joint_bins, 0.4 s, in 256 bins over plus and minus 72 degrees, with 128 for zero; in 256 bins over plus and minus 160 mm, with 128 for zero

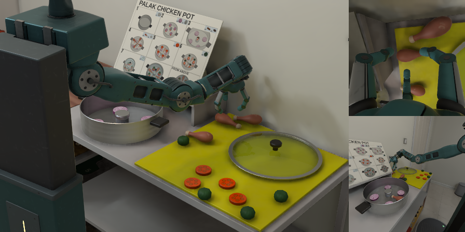R joints 23 60 45 50 -78 113, 712 -140 90, 24 15 -96, -68 -68 -27, 66, tips 0 -42 153, 36 21 153, -36 21 152. Torso joints 620. Base. Camera -947 -932 978, 76 47 -46, 53 -85 1

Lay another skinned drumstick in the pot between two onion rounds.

128 127 120 130 134 121 114 128 128 128 128 128 128 128 128 128 128 128 128 128
